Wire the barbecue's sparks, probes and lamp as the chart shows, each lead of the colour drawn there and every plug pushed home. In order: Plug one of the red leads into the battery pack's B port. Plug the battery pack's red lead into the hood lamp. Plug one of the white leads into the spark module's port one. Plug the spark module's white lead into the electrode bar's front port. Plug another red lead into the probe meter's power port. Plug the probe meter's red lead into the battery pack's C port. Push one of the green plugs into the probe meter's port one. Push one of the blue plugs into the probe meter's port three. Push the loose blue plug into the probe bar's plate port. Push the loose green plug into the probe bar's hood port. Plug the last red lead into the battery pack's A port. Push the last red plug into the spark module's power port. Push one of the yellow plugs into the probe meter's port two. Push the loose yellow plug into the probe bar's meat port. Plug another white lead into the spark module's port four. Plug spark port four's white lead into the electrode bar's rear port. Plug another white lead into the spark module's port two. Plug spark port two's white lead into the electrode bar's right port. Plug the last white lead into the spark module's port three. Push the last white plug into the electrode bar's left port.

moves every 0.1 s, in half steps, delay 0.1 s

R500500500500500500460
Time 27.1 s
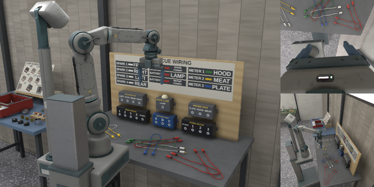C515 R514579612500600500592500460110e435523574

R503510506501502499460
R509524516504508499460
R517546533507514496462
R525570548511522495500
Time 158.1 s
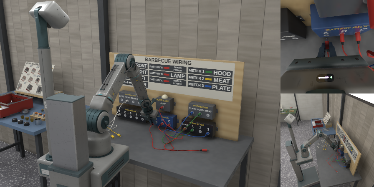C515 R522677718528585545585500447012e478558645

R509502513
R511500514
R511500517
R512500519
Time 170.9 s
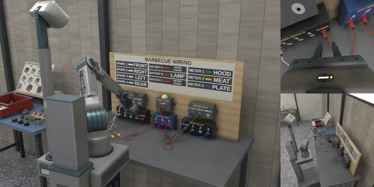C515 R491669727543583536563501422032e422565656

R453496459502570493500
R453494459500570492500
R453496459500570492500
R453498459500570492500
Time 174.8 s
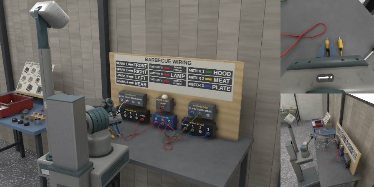C515 R462685689538574445418500443012e386621655

R507430507500490500500e492466494
R521410502500482500500e488454490
R546400490500470500500e485440484
R567400478500460500500e481434477
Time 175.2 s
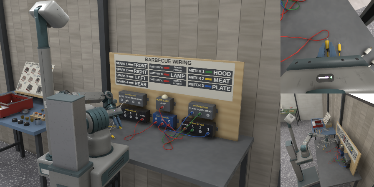C515 R465669690543574449424500436012e385614654

R576398473500454500500e480432472
R582400470500452500500e485428473
R590412467499450499500e495422474
R599424465500450497500e506416478
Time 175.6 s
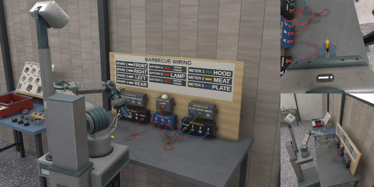C515 R481648684557575466449499414012e381599649

R606440461501448499500e522410482
R613458457500448500500e544396486
R619476454500450497500
R619490454501452499500
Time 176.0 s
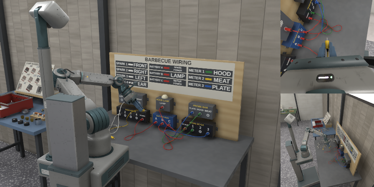C515 R504637676565575489484499401012e387579645

R613498457501454499500
R607500460500458500500
R590502467500464500500
R567504475501472499500
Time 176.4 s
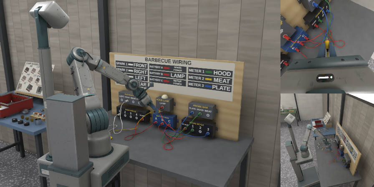C515 R528637667566575509515499401012e414550640

R552506482501478499500
R549508485500478500500
R550508483501478501500
R546512484503480500500
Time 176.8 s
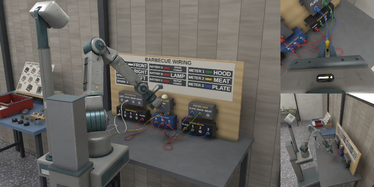C515 R540639663564575520532498405012e441536628

R539516489503482500500
R534518490500482500500
R536518488500482500500e578498460
R537520487501482501500e573504464
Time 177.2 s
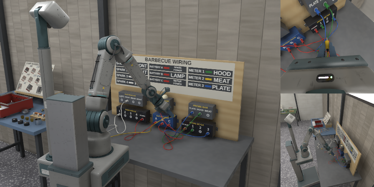C515 R549643660560574529544498410012e461532617

R539526488501480501500e575510466
R539536488501478501500
R540544487501476499500
R541546486501476499500
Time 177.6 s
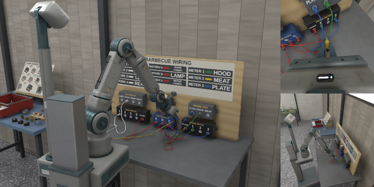C515 R557649657555575537557499418012e477534610

R551556487503472500500
R566574485501464501500
R579584494501460501500
R582578517500466500500
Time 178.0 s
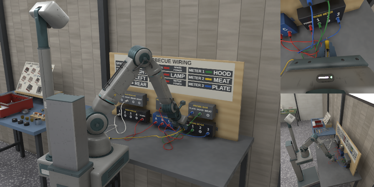C515 R569663654545575549575499433012e500543599

R575562539501476499500
R565542557501486499500
R552526558
R535516549500498500500
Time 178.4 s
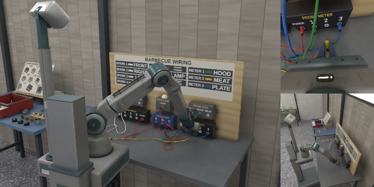C515 R584675663537574556584500446012e522563587

R521510537
R515506522
R508504514
R504502510
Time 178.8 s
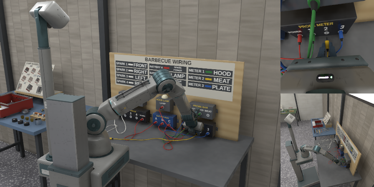C515 R589677670536574556584499446012e527572587

R503502506
R501500501
hold
hold
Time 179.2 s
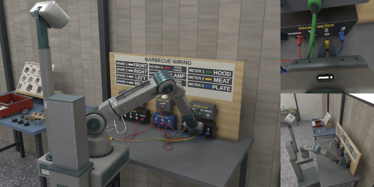C515 R589678671536574556584499446012e528573587

hold
hold
R504500502
R507502504
R508502509
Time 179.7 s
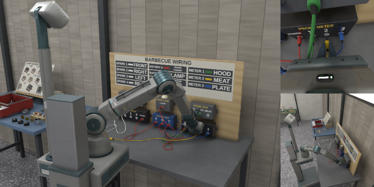C515 R590678671536574556584499446012e528573587

R507500513
R509500516
R512500516
R512500519
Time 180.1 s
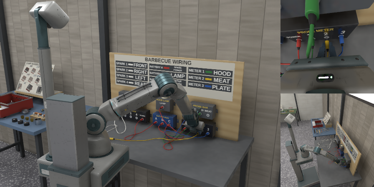C515 R592678674536575556584499446012e530576587

R514498520
R515498522
R515498522
R516498520
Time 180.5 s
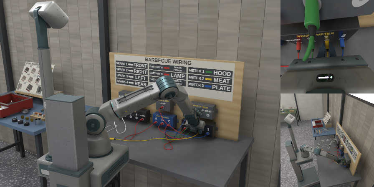C515 R593678676535575555584500446012e531580587

R511498512
R507498507
R504498502
hold
